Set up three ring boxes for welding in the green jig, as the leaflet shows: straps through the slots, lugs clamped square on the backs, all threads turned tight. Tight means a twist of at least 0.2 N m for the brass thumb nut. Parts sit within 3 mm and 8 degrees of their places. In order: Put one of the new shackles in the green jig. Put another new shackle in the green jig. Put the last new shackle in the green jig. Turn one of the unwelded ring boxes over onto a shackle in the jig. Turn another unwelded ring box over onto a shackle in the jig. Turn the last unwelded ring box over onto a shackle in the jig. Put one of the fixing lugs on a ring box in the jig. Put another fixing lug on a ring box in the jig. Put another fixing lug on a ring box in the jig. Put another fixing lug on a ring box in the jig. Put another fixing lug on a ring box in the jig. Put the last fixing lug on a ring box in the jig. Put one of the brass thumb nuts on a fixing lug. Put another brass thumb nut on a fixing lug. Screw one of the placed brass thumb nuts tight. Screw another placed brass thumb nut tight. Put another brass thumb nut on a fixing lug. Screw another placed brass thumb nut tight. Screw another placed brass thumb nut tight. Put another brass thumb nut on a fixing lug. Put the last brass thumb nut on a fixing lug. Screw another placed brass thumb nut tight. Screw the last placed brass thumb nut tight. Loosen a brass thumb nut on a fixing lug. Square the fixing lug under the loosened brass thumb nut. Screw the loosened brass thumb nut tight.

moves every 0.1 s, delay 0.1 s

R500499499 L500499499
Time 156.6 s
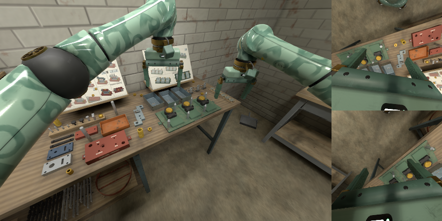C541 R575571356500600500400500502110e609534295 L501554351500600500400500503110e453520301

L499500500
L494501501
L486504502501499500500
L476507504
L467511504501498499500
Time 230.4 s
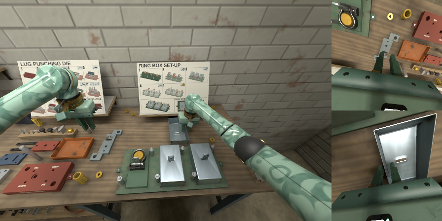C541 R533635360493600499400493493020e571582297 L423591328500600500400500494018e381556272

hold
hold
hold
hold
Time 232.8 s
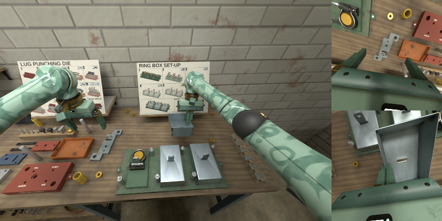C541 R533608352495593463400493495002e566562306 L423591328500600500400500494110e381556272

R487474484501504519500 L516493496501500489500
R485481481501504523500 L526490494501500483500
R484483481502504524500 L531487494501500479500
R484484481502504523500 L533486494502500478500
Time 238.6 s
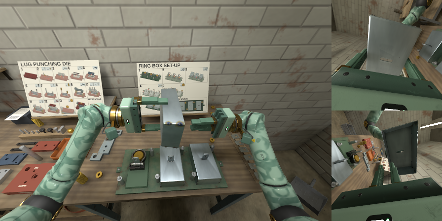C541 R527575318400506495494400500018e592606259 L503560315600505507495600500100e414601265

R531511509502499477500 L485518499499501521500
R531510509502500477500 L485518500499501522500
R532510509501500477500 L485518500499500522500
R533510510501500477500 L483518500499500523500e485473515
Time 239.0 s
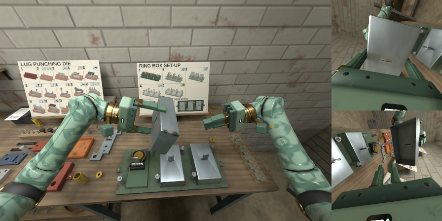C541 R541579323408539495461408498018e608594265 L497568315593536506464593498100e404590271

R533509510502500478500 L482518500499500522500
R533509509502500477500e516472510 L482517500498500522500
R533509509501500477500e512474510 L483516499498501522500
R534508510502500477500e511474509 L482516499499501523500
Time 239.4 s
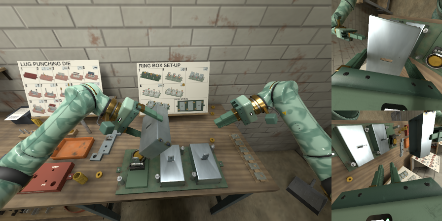C541 R555584327426567495433426496018e618581269 L490577315576565505435576495100e398578277

R534508510502500477500e509476508 L482516499499500523500
R535507509502500477500e507478508 L481515500499500523500
R535507509501500477500e505480508 L481515500499500522500
R535507510501500477500e503482508 L481514499498500522500
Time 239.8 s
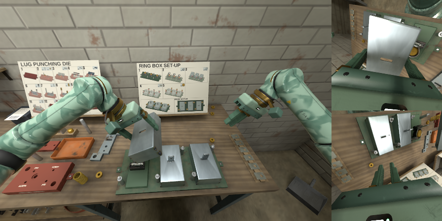C541 R571587332453588497412453495018e622570273 L482585316548588503412548494100e398567284

R534506510502500478500e502485507 L481514499498501522500
R534505509502500478500e503483506 L481513500499501523500
R530504508502500480500e503484504 L484520499499501520500
R522502506501500485500e502488503 L488533499499500515500
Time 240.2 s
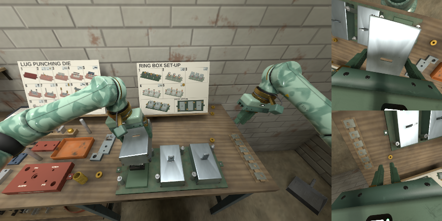C541 R586590336485599499401485494018e623563276 L474592316515599501401515494100e401557290

R514501503501500491500e501493502 L492538499499500510500
L496532499
L500520498
hold
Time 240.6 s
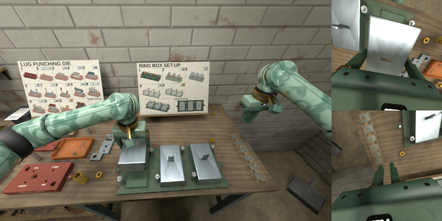C541 R592591338499600500400499494018e624559277 L470607316500600500400500494099e404562290

L500499499
hold
hold
hold
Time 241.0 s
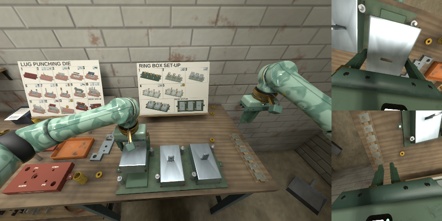C541 R592591338499600500400499494018e624559277 L470610316500600500400500494100e404564289

hold
L500496500
hold
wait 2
L501500487500501500500
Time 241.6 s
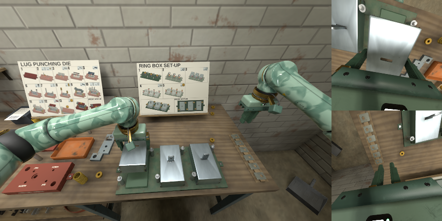C541 R592591338499600500400499494018e624559277 L470609316500600500400500494100e404564289

L502502477
L502505476
L502508482
L501512490499501500500
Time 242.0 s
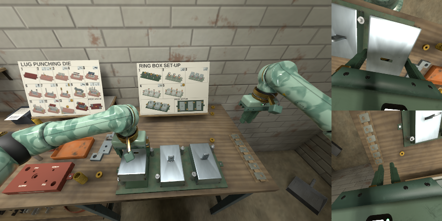C541 R592591338499600500400499494018e624559277 L471612308500600500400500495100e402564288

L500513497e499514494
L500514499
L499514499
L500515499
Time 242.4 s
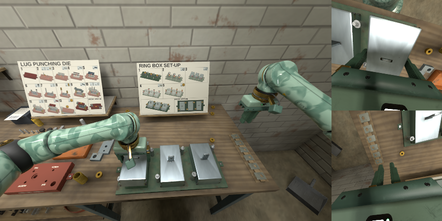C541 R592591338499600500400499494018e624559277 L471618306500600499400500495100e402570286

L500516499
L500514499
L499512499
L500510499
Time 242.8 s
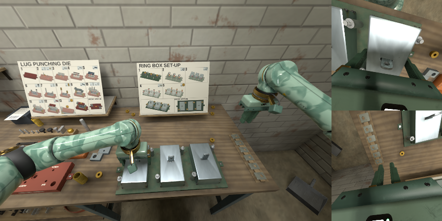C541 R592591338499600500400499494018e624559277 L471626306500600499400500495100e403575283

L500509499
L499505499
hold
L499502499
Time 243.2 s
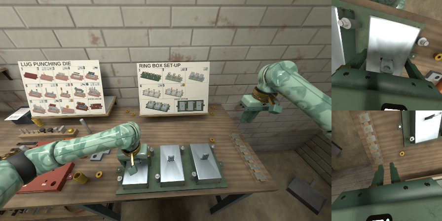C541 R592591338499600500400499494018e624559277 L472628307502600500400502495099e403577282

hold
L500500500500500500500
hold
hold
hold
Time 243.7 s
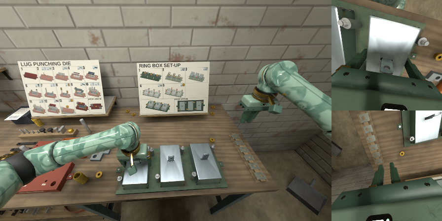C541 R592591338499600500400499494018e624559277 L472628307503600500400503496099e403577281

L500499500500500501511
hold
R501500499500500500538 L500499499
R504503493 L499490499500500502500
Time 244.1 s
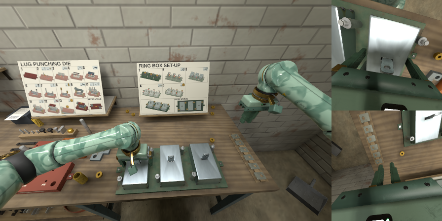C541 R592591338499600500400499494018e624559277 L472628307502600500400502496110e403577282

R508508484 L499478499
R515514474 L499464499
R519519465 L496452500
R522521461 L480455502499499500500
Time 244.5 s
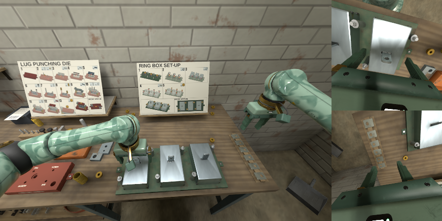C541 R597596330499600500400500494056e628560270 L471617306500600500400500496110e402571285

R523522459499501500500 L461467504e469476486
R521524460 L449477505e463485475
R519528464 L445482506e463486470
R514534474 L444483506e466485468
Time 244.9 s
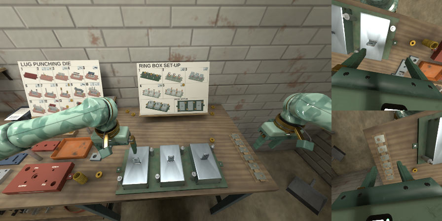C541 R606606313500600500400500495056e638554250 L454604309500600500400500495110e391559281

R507539487 L444483506500499501500e471487468
R502536495 L445484506
R500527499 L447484507
R500514499 L456486505
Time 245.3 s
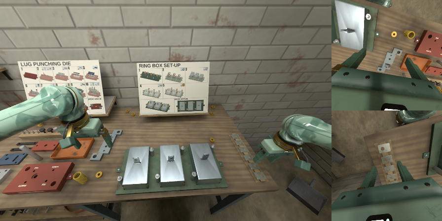C541 R609622307500600499400500495056e639549244 L430597311500600500400500494110e377554267

R500505499 L468491503
L482495501
L493498500
hold
